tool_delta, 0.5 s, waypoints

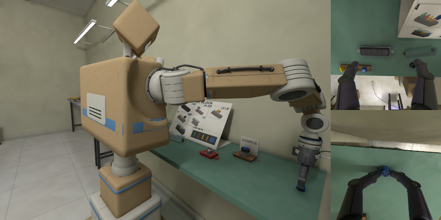R 504 346 488, 0 100 0, -74 0 -67, 16, tips 0 -17 145, 0 16 146. L -46 141 1149, 0 100 0, 69 0 -72, 126, tips 0 75 146, 0 -74 147. Base. Camera 1168, 0 17 99, 100 -2 0

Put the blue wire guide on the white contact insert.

R442503472500500511484t500509497i500488496 L500500500500500500500 B500500500
